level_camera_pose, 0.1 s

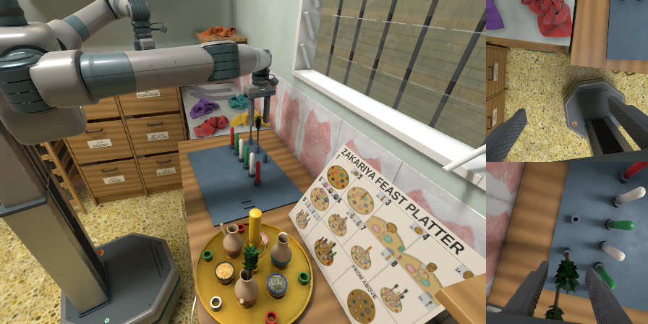R 68 461 974, 0 100 0, -90 0 -44, 58. L -400 308 1083, 0 100 0, 51 0 -86, 128. Base. Camera 633, 0 57 82, 100 0 0
R517615493500600500410500456058 L400577521500600500551500414128 B500500500

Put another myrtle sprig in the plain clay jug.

R517619494500600500410500456058
